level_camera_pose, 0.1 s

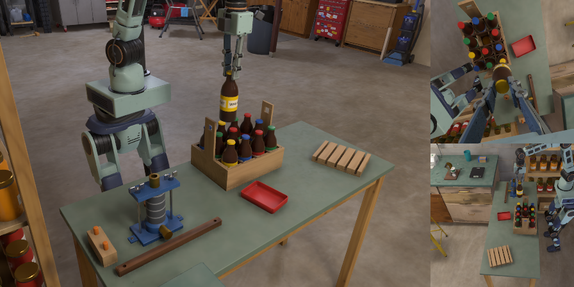R 67 350 1091, 0 100 -1, 62 -1 -79, 28. Base. Camera 779, 2 49 87, 100 -5 0
R517588523500600499562499421028 B500500500

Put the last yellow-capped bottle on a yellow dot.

R524585533500600500562500421000
